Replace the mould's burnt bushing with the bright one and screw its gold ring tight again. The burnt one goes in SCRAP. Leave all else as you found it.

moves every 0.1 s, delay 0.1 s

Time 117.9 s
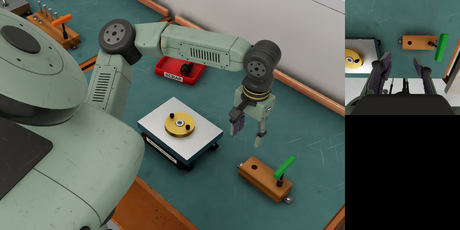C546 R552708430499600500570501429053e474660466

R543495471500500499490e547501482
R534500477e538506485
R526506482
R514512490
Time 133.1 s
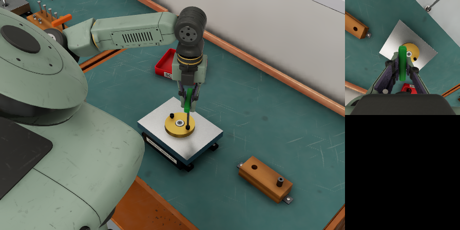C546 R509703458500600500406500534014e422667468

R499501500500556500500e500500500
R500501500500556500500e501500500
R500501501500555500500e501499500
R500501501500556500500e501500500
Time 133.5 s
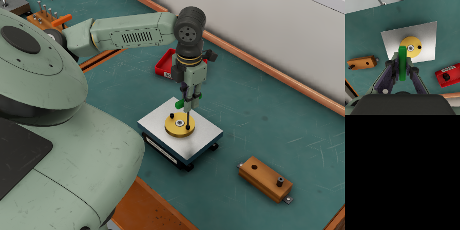C546 R508703458500600500462500592014e422667468

R500501501500555500500e500500500
R500501501500556500500e500499500
R500501501500556500500e500499500
R500501500500556500500e500499500
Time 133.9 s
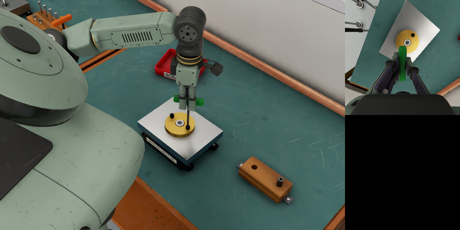C546 R508703458500600499540500591014e422667468

R500501500500556500500e500500500
R500501500500555500500e502504502
R500501501500556500500e501502501
R500501501500557500500e500497499
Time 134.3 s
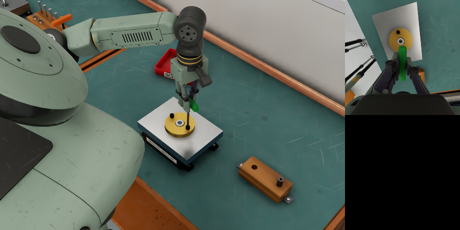C546 R508703458500600500594500533014e423668469

R501501500500556500500e500499500
R501501500501556500500e501499500
R501501500500556499500e500498499
R500501500500555499500e500502501
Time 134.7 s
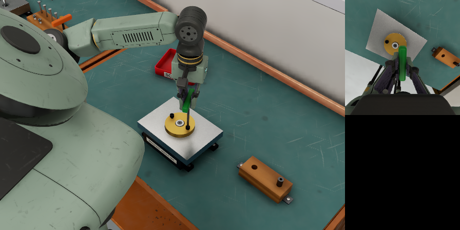C546 R509703458500600500588500453014e423667468

R500500500500552499500e499498499
R501497500500533500500e499493497
R500493500500509500500
R500493500501479500500
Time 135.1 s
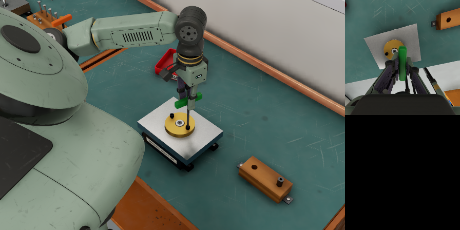C546 R509702458500600499547500412014e423665468

R500497500501457500500e495484491
R500500500500447500500
R500500500500445500500e496489493
R499499500500443500500e498497498
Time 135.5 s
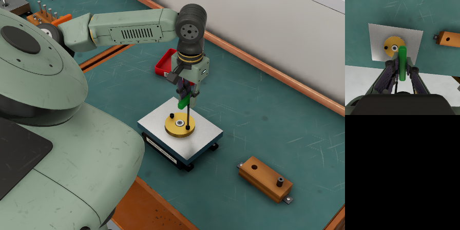C546 R509701458500600500589500455014e421659464

R499500500500445500500e498497498
R499500500500445500500e499497498
R499499500500444500500e500501500
R500500500500445500500e500501500
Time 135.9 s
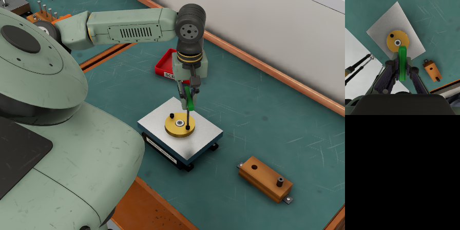C546 R508701458500600500594500535014e420658463

R500500500500445501500e501499500
R500500499500443501500e502502502
R500500499500444500500e499498499
R500500500500444500500e498496497
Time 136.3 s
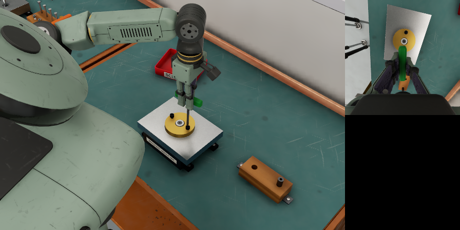C546 R508701458500600500538500592014e420658463

R499499500500444500500e500501500
R500499500500444500500e501504502
R500500500500445501500e501500501
R500500499500443501500e501499500
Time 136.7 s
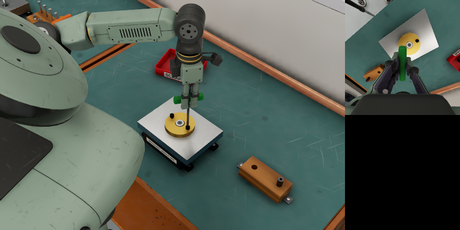C546 R508701458500600500459500591014e420658463

R500500499500444500500e501502501
R501500500500445500500e501503502
R501500500500444501500e500497499
R500500500500445501500e500497498
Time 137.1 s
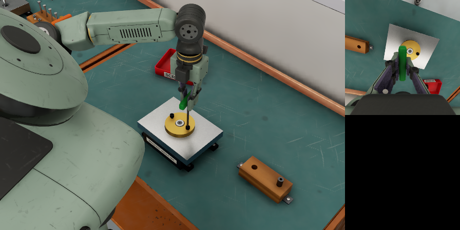C546 R509701458500600500405500532014e420658464

R500499500501445500500e500501500
R500499500500445500500e500500500
R501500500500444500500e500496498
R501500500500443501500e500495497
